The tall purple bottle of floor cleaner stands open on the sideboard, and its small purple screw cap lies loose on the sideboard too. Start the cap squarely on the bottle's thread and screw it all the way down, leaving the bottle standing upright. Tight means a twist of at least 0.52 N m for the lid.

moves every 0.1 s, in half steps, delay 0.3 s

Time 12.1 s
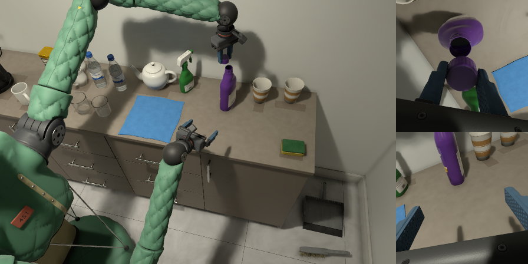C554 R494741431547534581586500449110e424787288 L517711498499600500419500441038e392637510

hold
L496494495
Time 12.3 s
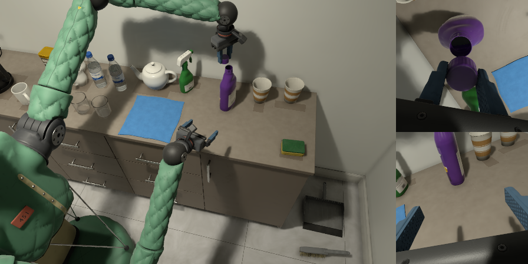C554 R494741431547534581586500449110e424787288 L517712499499600500419500441038e392637511

hold
hold
hold
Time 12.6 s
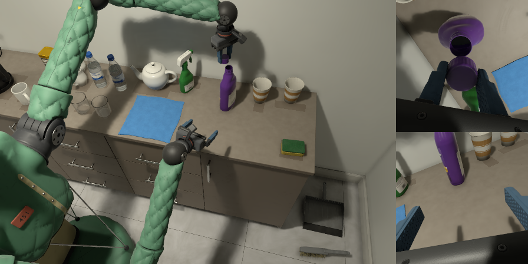C554 R494741431547534581586500449110e424787288 L517711499500600500419500441038e391637511

L508496491
L517500483
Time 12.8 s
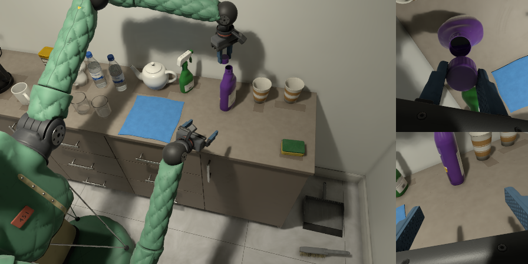C554 R494741431547534581586500449110e424787288 L517711498500600500419500441038e391637511

L523508481
L520514483
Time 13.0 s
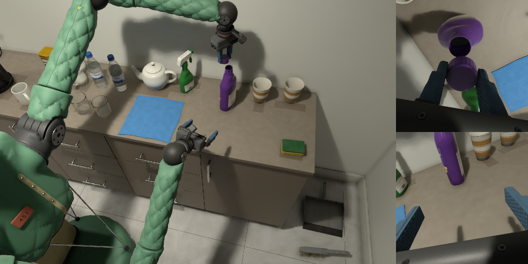C554 R494741431547534581586500449110e424787288 L517711498500600500419500441038e391637511

L509516489
L500512494
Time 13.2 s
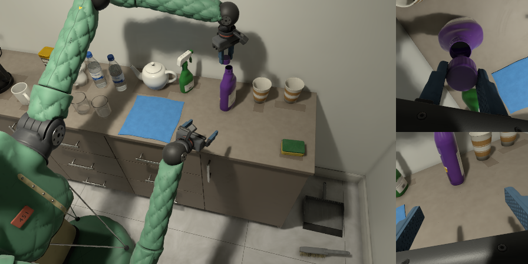C554 R494741431548534581586500449110e424787288 L519712497499600500419500441038e394636509

hold
L496498498
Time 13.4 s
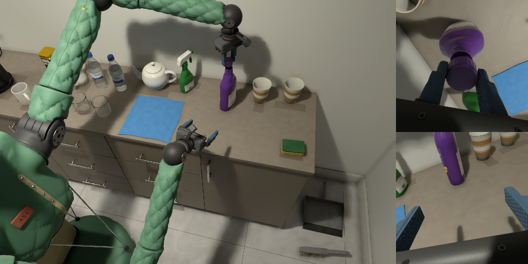C554 R494741431547534581586500449110e424787288 L522713495499600500419500441038e397637508

hold
hold
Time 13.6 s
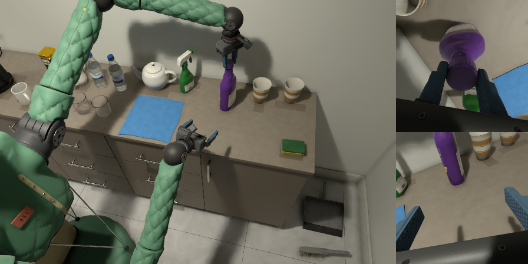C554 R494741431547534581586500449110e424787288 L523715495499600500419500441038e397637508

hold
hold
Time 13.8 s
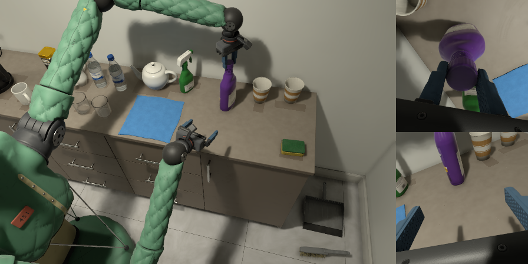C554 R494741431547534581586500449110e424787288 L522716495500600500419500441038e397637508

hold
L494496500
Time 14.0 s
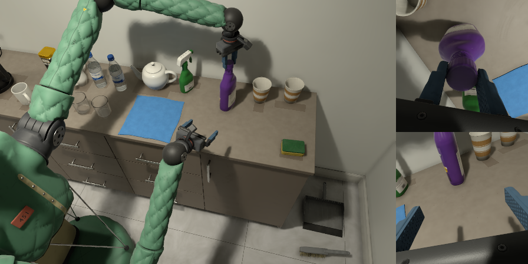C554 R494741431547534581586500449110e424787288 L522716495500600500419500441038e397637508

hold
hold
L497494500
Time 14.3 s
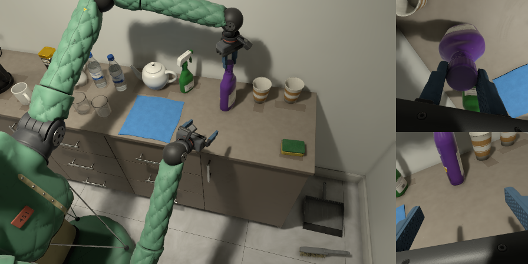C554 R494741431547534581586500449110e424787288 L523716495500600500419500441038e397637508

hold
L496496498
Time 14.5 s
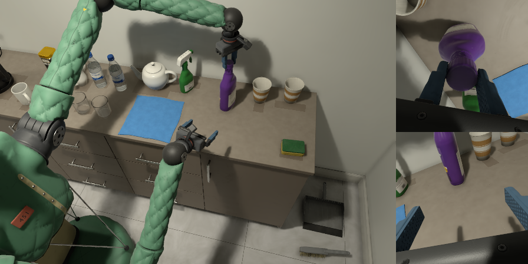C554 R494741431547534581586500449110e424787288 L522716495500600500419500441038e397638509

L496500498
L496504498
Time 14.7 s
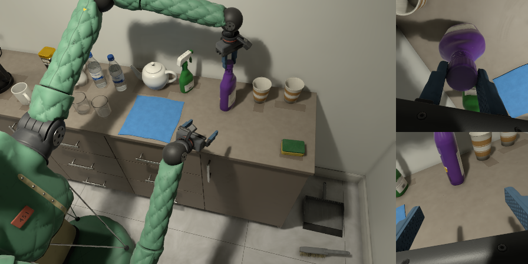C554 R494741431547534581586500449110e424787288 L522716495500600500419500441038e397637508

L497506497
L497506497
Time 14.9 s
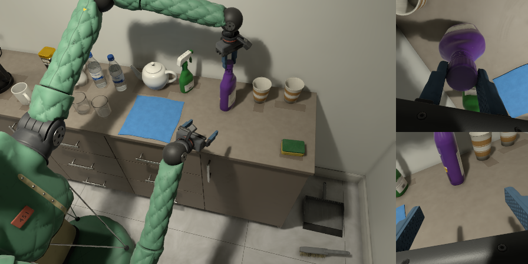C554 R494741431547534581586500449110e424787288 L522716495500600500419500441038e397638509

L497506500
L497506500
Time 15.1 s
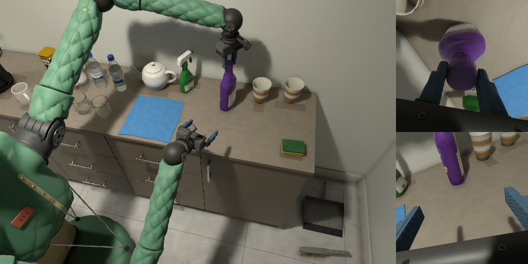C554 R494741431547534581586500449110e424787288 L522717495500600500419500441038e397638509

L496506498
L496506498
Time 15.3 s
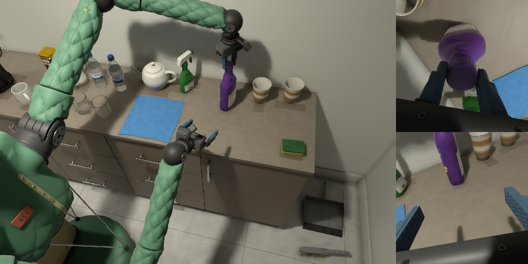C554 R494741431547534581586500449110e424787288 L522718495499600500419500441038e397638509

L496508498
L496508498
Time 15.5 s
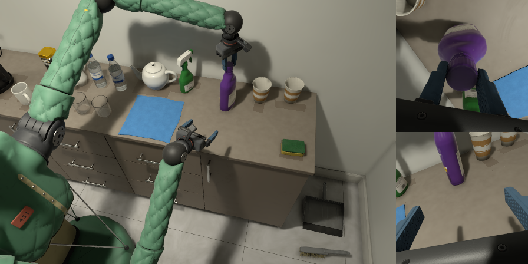C554 R494741431547534581586500449110e424787288 L522719495500600500419500441038e398639509

L496508498
L496506498
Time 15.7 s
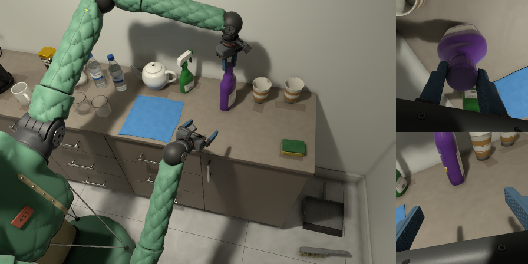C554 R494741431547534581586500449110e424787288 L522720495500600500419500441038e398639509

L497508500500500500500
L497512500
